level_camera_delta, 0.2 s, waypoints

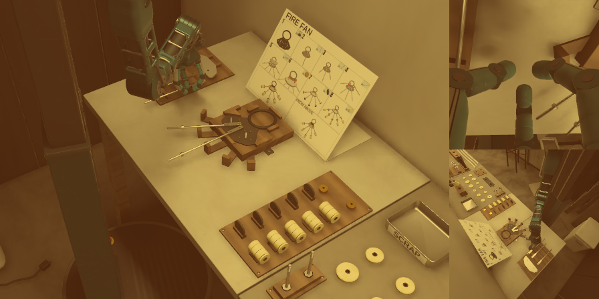R -98 1239 1495, 10 98 -19, 38 -21 -90, 21, tips 0 -19 153, 16 9 152, -16 9 152. Base. Camera 1324, 1 71 70, 100 -1 0

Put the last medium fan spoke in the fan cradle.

R473502547499487501501t500500500i501500500m500500500 B500500500
